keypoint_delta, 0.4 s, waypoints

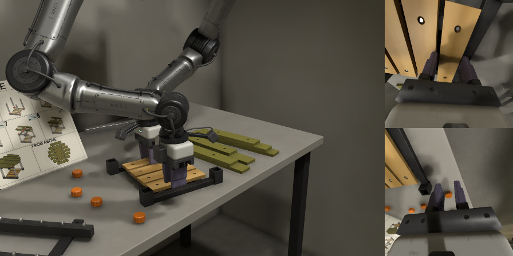R -47 480 951, 0 100 0, 55 0 -84, 24. L -130 539 1218, 4 100 -5, -54 7 84, 47. Base. Camera 1317, 0 35 94, 100 1 0

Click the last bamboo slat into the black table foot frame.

R500500500 L505493493490496513491505513 B500500500
